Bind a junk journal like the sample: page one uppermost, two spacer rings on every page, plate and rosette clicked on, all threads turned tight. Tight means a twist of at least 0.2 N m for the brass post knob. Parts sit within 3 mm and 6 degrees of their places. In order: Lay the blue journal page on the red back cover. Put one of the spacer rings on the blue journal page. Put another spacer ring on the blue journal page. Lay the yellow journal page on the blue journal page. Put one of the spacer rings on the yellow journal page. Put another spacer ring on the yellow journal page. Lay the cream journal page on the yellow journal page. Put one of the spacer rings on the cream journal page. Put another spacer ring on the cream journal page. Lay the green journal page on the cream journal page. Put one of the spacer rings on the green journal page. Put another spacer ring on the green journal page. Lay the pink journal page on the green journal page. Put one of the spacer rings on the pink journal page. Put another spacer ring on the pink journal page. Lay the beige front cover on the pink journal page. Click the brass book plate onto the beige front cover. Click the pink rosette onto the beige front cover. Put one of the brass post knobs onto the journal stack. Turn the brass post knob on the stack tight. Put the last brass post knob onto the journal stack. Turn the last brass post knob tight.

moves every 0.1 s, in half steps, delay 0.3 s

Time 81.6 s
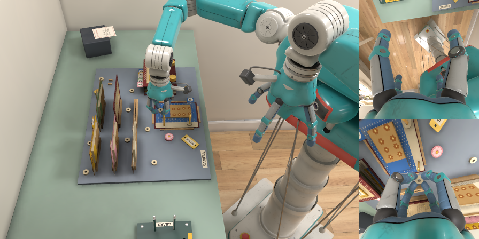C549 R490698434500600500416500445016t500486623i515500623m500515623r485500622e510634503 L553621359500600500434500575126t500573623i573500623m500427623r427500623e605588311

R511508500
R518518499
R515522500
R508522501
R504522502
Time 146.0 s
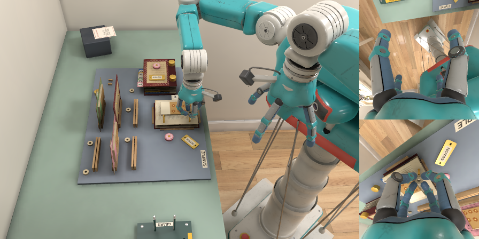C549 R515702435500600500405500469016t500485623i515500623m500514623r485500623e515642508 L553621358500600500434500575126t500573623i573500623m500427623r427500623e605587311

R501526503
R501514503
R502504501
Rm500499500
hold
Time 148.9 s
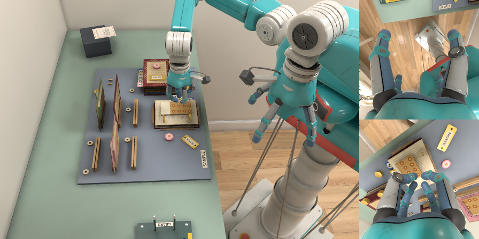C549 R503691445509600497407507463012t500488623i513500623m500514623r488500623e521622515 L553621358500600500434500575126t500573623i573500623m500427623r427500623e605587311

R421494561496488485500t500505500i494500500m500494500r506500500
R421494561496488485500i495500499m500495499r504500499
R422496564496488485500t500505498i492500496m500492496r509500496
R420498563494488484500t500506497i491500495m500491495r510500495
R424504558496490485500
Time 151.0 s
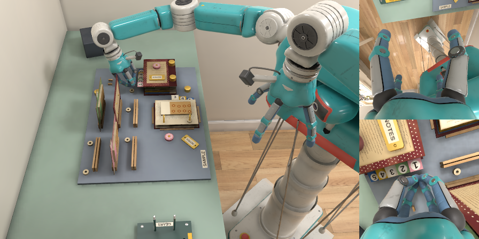C549 R460708476538592492422527444001t500493624i507500624m500507624r493500625e509648498 L553621358500600500434500575126t500573623i573500623m500427623r427500623e605587311

Rm500494497
hold
hold
R498504514i494500497
R492502523m500495497r506500497
R481502518
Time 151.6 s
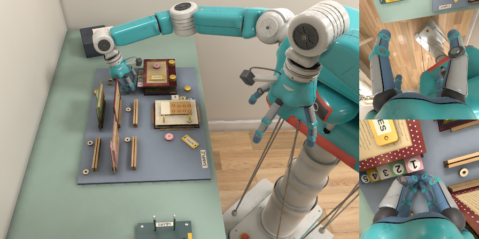C549 R460713476538592492422527444000t500493623i507500624m500507623r494500624e509651497 L553621358500600500434500575126t500573623i573500623m500427623r427500623e605587311

R472504505t500504498
R470504500r505500497
R472504499m500495497
R483502499r505500497
Rt500503497m500496497
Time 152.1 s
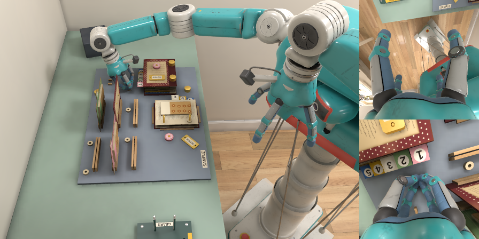C549 R456713479538592491421527444001t500493623i507500624m500507623r494500624e506651492 L553621358500600500434500575126t500573623i573500623m500427623r427500623e605587311

Rr505500497
R502502501
R502498501t500503498r504500497
R502482501t500498499i500500498m500501499r499500499
R501464503502498505500t500490500i510500499m500510500r489500500
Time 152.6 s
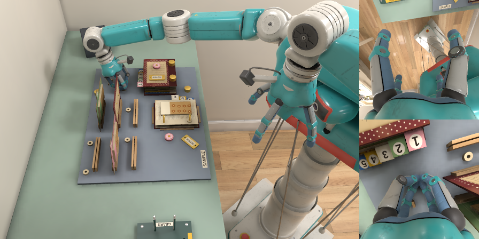C549 R451713479538592492421527444002t500492623i507500624m500507623r494500623e502650484 L553621358500600500434500575126t500573623i573500623m500427623r427500623e605587311

R503462503504496515500t500484501i516500500m500516501r483500501
R507470505504492526500t500487501
R507476505502490529500
R507476503504490530500t500498500i504500500m500503500r496500500
R508476501504490530500i501500500r500500499
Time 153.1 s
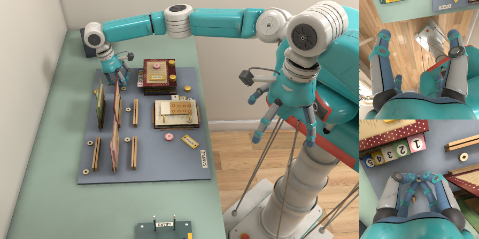C549 R451708479533594494421524443017t500484622i513500623m500514622r486500623e505648492 L553621358500600500434500575126t500573623i573500623m500427623r427500623e605587311

R508478501503490528500t500501500
R505484502501494522500
R504488502502496516500i499500500m500499500
Rt500501500
R502496501r501500500
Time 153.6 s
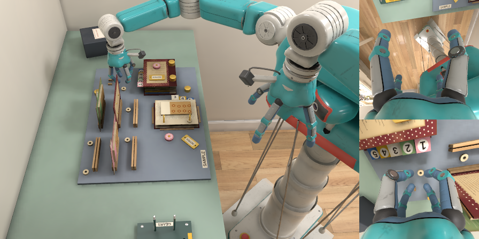C549 R453703480507600500423505437032t500477623i522500623m500523623r477500623e515639509 L553621358500600500434500575126t500573623i573500623m500427623r427500623e605587311

Rm500499500
hold
R500502500
R497520497
R492540494499498502500
R493552495
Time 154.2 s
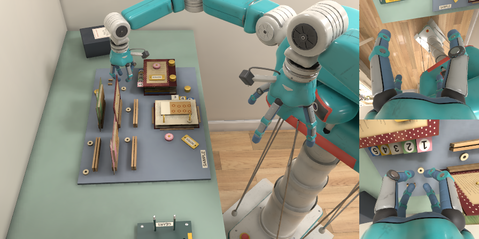C549 R454702480500600500424500435030t500478623i522500623m500522623r478500623e517636512 L553621358500600500434500575126t500573623i573500623m500427623r427500623e605587311

R496552498500500500500
R500540500
R502526501
R502512501
hold
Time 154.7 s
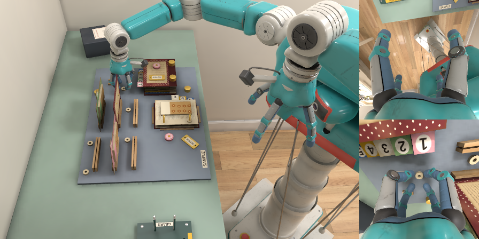C549 R452713479500600500424500435030t500478623i522500623m500521623r478500623e516644509 L553621358500600500434500575126t500573623i573500623m500427623r427500623e605587311

hold
Rt500503500i496500500m500496500r504500500
Rt500504500
Rt500504500i495500500m500496500r504500500
Rt500504500i495500500m500495500r504500500
Rt500504500r504500500
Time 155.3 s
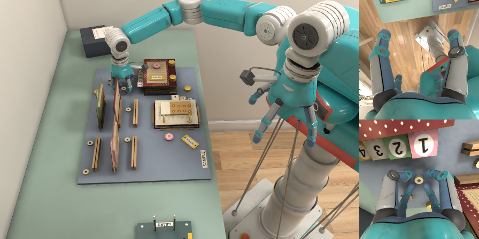C549 R452716478499600500424499435025t500481623i519500623m500519623r481500623e516646508 L553621358500600500434500575126t500573623i573500623m500427623r427500623e605587311

Rt500504500i496500500m500496500r504500500
Rt500504500i496500500m500495500r504500500
Rt500499500i495500500m500499500r505500500
Rt500501499i499500499m500498499r501500499
Rm500499499
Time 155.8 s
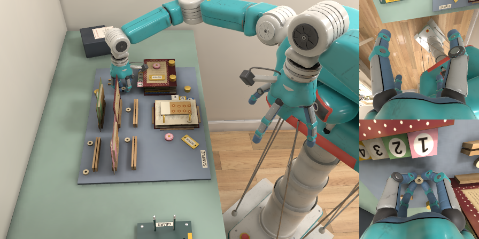C549 R452716478499600500424499435016t500485623i515500623m500515623r485500623e516646508 L553621358500600500434500575126t500573623i573500623m500427623r427500623e605587311

hold
Rt500501500
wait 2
R501486503
R501462503
R500432500e501450512
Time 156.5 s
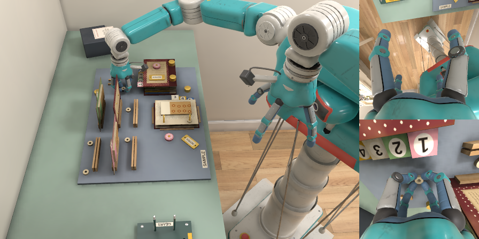C549 R452716478499600500424499435016t500486623i514500623m500515623r485500623e516646508 L553621358500600500434500575126t500573623i573500623m500427623r427500623e605587311

R502412501e501440512
R502400501
R501396498498500499500m500498499
R505396493
R516404483
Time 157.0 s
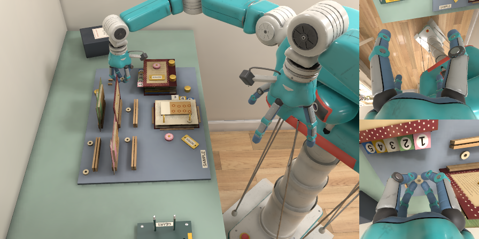C549 R452698479500600500424500435016t500485623i515500623m500515623r485500623e516634511 L553621358500600500434500575126t500573623i573500623m500427623r427500623e605587311

R537444461500504500500
R555488439500506500500
R565518428500506500500
R567528427500506500500
R566532429498506499500
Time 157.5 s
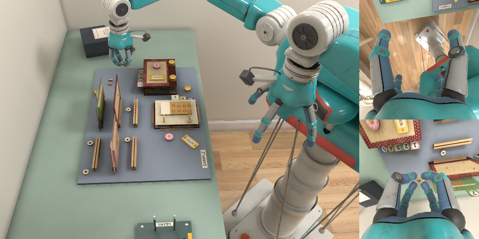C549 R458681473500600500423500436016t500485623i515500623m500514623r485500623e518622512 L553621358500600500434500575126t500573623i573500623m500427623r427500623e605587311

R565534428498506499500
R565534426500508500500
R565532426500508500500
R564532430500506500500
R559530436498504499500
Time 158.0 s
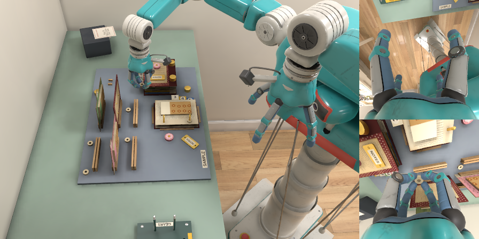C549 R475689453500600500420500441016t500485623i515500623m500514623r485500623e518625512 L553621358500600500434500575126t500573623i573500623m500427623r427500623e605587311

R547522448498504499500
R533514464500504500500
R519506482
hold
hold
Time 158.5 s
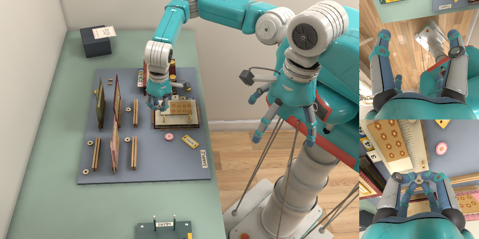C549 R491697436500600500417500445016t500485623i515500623m500514623r485500623e512640505 L553621358500600500434500575126t500573623i573500623m500427623r427500623e605587311

hold
hold
R503512497
R507526494
R507526494
R504522500
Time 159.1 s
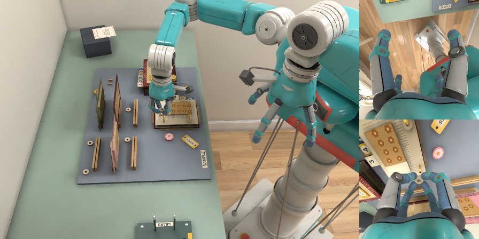C549 R491698435499600500416500445016t500485623i515500623m500514623r485500623e512641504 L553621358500600500434500575126t500573623i573500623m500427623r427500623e605587311

R502528501
R502534501m500499500
R500532500
R501526503
R502514501t500504500i497500501m500497501r503500501
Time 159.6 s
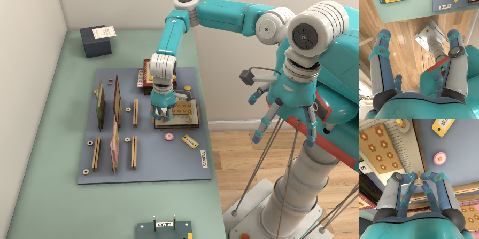C549 R492706434500600500416500445014t500486623i514500622m500514622r485500622e512645503 L553621358500600500434500575126t500573623i573500623m500427623r427500623e605587311

R502504501m500496501
Rt500504501i496500501r504500501
Rt500505500i495500500m500495500r505500500
Rt500500499i495500500m500495500r505500500
Rt500500499
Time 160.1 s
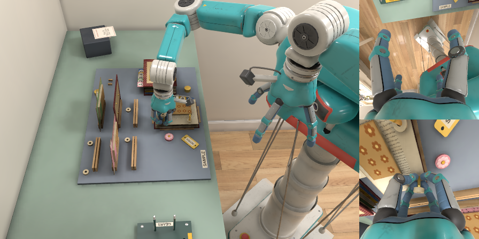C549 R492710434499600500416499445009t500489623i512500623m500511623r488500623e513649503 L553621358500600500434500575126t500573623i573500623m500427623r427500623e605587311

Rt500496499i504500499m500505499r496500499
Ri505500499m500507499
Rt500497500i506500499m500508499
Rt500498501i505500501m500507501r495500501
Ri504500501m500505501
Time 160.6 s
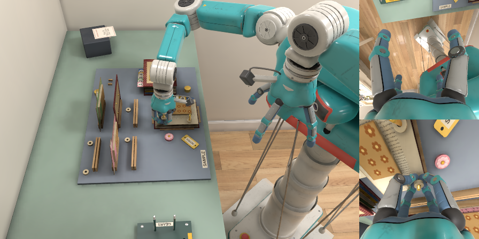C549 R492711434500600500416500445008t500488622i510500622m500510622r490500622e513649503 L553621358500600500434500575126t500573623i573500623m500427623r427500623e605587311

Ri501500500m500500501r499500500
Rt500499500i499500500m500498500r501500500
R502498501
R504496502
R504492502
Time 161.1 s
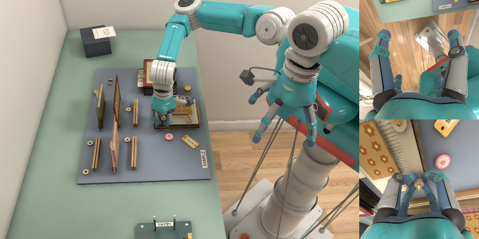C549 R492710434500600500416499445014t500487622i514500622m500514623r487500622e513649503 L553621358500600500434500575126t500573623i573500623m500427623r427500623e605587311

R502488501
R502486501
R502486501t500499501i501500501m500501501r499500501
R500486500i499500500m500499500r501500500
R500488500i499500500m500499500r501500500
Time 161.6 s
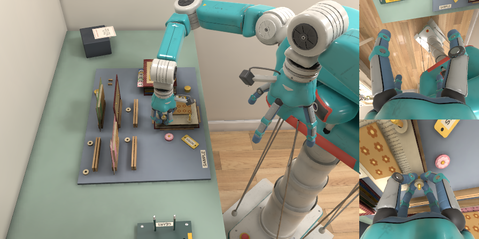C549 R493709434500600500416500445013t500487622i513500622m500513622r488500622e513648503 L553621358500600500434500575126t500573623i573500623m500427623r427500623e605587311

R500492500t500501500i499500500m500499500r501500500
R502494501i499500500m500499500r501500500
R501492503i501500500m500500501r499500500
hold
hold
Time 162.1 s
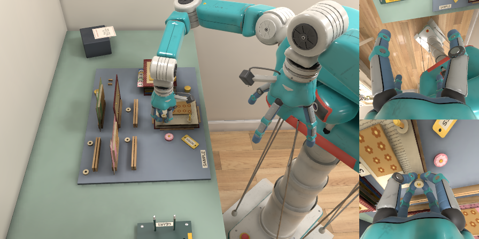C549 R493707434500600500416500445013t500486623i512500623m500512623r488500623e512647503 L553621358500600500434500575126t500573623i573500623m500427623r427500623e605587311

hold
Rm500500499
hold
R500504500
R500510500
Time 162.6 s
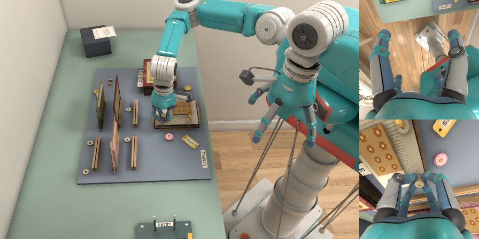C549 R493706434500600500416500445012t500487623i513500623m500513624r487500623e512646504 L553621358500600500434500575126t500573623i573500623m500427623r427500623e605587311

R500512500
R502512501
R502510501
R502508501
R500504500
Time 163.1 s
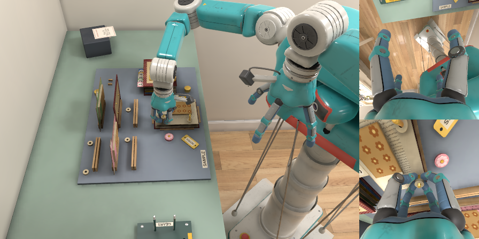C549 R493709434500600500416500445012t500487623i513500623m500512623r487500623e513648503 L553621358500600500434500575126t500573623i573500623m500427623r427500623e605587311

hold
hold
Rt500497500i503500500m500504500r497500500
Rt500491500i507500500m500508500r493500500
Rt500490500
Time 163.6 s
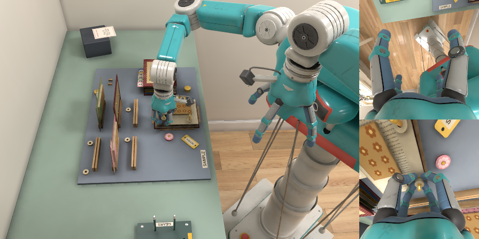C549 R493710434500600500416500445012t500487623i513500623m500512623r487500623e513649503 L553621358500600500434500575126t500573623i573500623m500427623r427500623e605587311

Rt500491501i506500501m500506501r493500501
Rt500494501i505500501m500504501r495500501
Rm500503501r496500501
Rt500499500i497500499m500499499r501500499
Rt500506498i490500496m500491497r509500497
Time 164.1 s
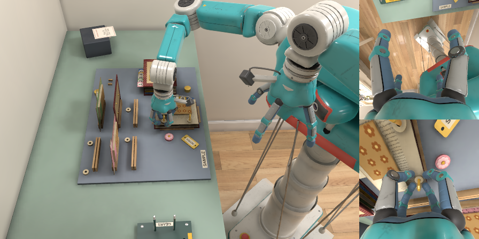C549 R492710434500600500416500445028t500478623i520500623m500519623r481500623e513649503 L553621358500600500434500575126t500573623i573500623m500427623r427500623e605587311

Rt500512495i482500492m500484492r517500492
Rt500516493i478500488m500478488r522500488
R502492501t500511495i485500491m500485491r515500491
R503476503t500500499i495500497m500498498r504500497
R498454504t500489503i509500502m500512503r491500502
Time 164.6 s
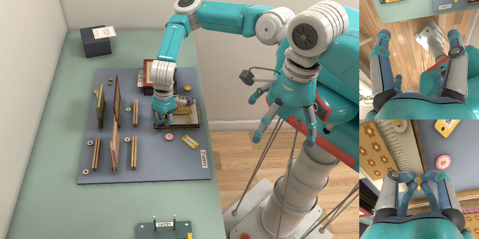C549 R492711434500600500416500445013t500485620i513500620m500511619r487500620e513649503 L553621358500600500434500575126t500573623i573500623m500427623r427500623e605587311

R492428503t500483505i517500504m500522507r483500504
R474418508500496500500i519500504m500520506r482500504
R444428519500492500500t500492502i512500503r488500503
R420444528500488500500i505500501
R409452532498488499500
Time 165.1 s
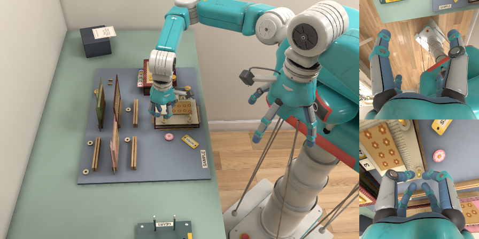C549 R491700434499600500417500445030t500476622i520500622m500520621r480500621e512643504 L553621358500600500434500575126t500573623i573500623m500427623r427500623e605587311

R409456534498488499500
R409456534500486500500
R409456534502486501500
R408458531500486500500
R409458532500486500500
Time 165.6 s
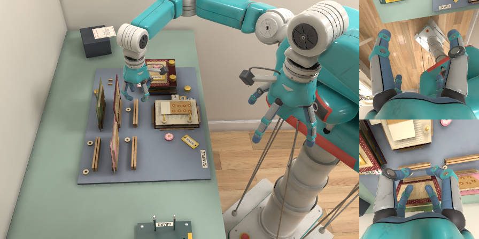C549 R469686442500600499423500436043t500472623i528500623m500528623r472500623e510635503 L553621358500600500434500575126t500573623i573500623m500427623r427500623e605587311

R412458531500488500500
R423468527502490501500
R451492518502492501500
R475512511
hold
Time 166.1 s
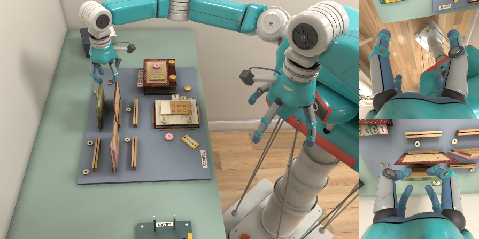C549 R444675450501600499431500427043t500471623i528500623m500528623r471500623e503634493 L553621358500600500434500575126t500573623i573500623m500427623r427500623e605587311

R499502502
hold
hold
R496518500
R492540499499498502500
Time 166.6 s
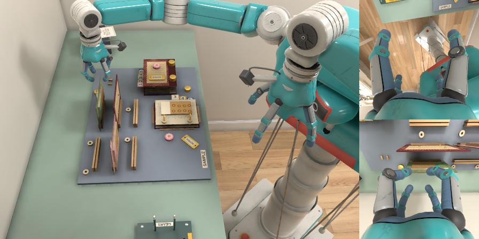C549 R439676452500600500433500426043t500471623i528500623m500528623r471500623e501635487 L553621358500600500434500575126t500573623i573500623m500427623r427500623e605587311

R495560498
R499566502
R502558501
R502542501
R502524501
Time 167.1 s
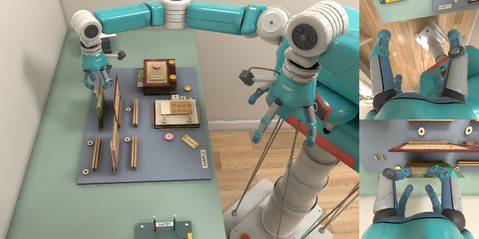C549 R437686452500600500434500425043t500471623i528500623m500528623r471500623e501638486 L553621358500600500434500575126t500573623i573500623m500427623r427500623e605587311

hold
hold
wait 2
Rt500504500i495500500m500496500r505500500
Rt500505500m500495500
Ri495500500r506500500
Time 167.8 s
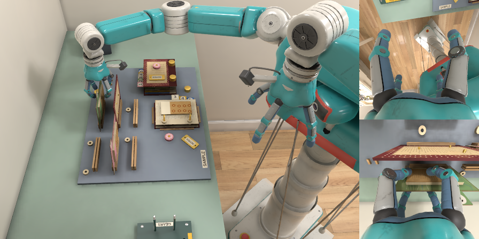C549 R437694452500600500434499425043t500471623i528500623m500528623r471500623e501643486 L553621358500600500434500575126t500573623i573500623m500427623r427500623e605587311

Rt500505500i494500500m500495500r506500500
Rt500505500i495500500m500495500r506500500
Ri494500500m500495500r506500500
Rt500505500i494500500m500495500r506500500
Rt500505500i494500500m500495500r506500500
Rt500505500i494500500m500495500r506500500
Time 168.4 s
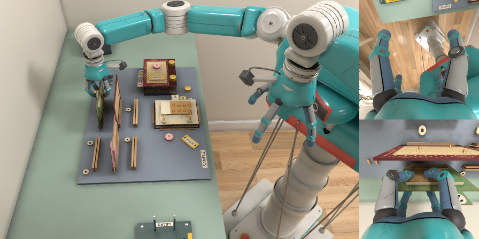C549 R437694452500600500434500425030t500479623i521500623m500522623r479500624e501643486 L553621358500600500434500575126t500573623i573500623m500427623r427500623e605587311

Rt500505500i494500500m500495500r506500500
Rt500505500i494500499m500495500r506500499
Rt500501500i499500499m500495500r501500499
Rt500502499i495500498m500497499r505500498
Rt500505497i490500495m500493496r510500495
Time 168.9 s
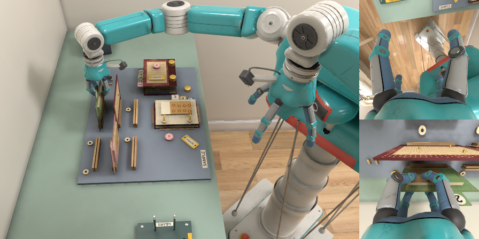C549 R437694452500600500434500425016t500485623i514500624m500515623r486500624e501643486 L553621358500600500434500575126t500573623i573500623m500427623r427500623e605587311

Rt500509495i485500492m500488493r515500492
Rt500510495i484500492m500487493r516500492
R502494501i485500492
R502474501
R500450500t500508496
R500424500
R502406501
R502394501
